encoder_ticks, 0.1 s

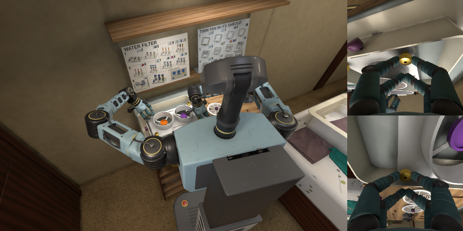R joints 91 20 -101 101 -98 96 -114, 430 -74 73, 8 -29 -95, 96 28 -1, 17, tips 19 -16 131, 19 18 131, -19 6 127, -19 -5 127. L joints 96 54 -111 80 -54 67 10, 527 243 76, -4 -49 -87, 100 -7 -1, 17, tips 19 17 130, 19 -16 130, -19 -7 127, -19 5 126. Torso joints 649. Base. Camera -240 205 828, 69 -10 -72, -20 -98 -6
3089,2273,903,3202,937,3138,748,17,19,-16,131,19,18,131,-19,6,127,-19,-5,127,3142,2662,784,2953,1438,2814,2161,17,19,17,130,19,-16,130,-19,-7,127,-19,5,126,649,0,0,2048

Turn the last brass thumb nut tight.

3060,2241,932,3104,1025,3198,1075,3,19,-1,125,19,-3,122,-19,-2,123,-19,4,123,3123,2533,790,2786,1447,3009,1814,3,19,4,125,19,4,122,-19,2,122,-19,-3,123,649,0,0,2048
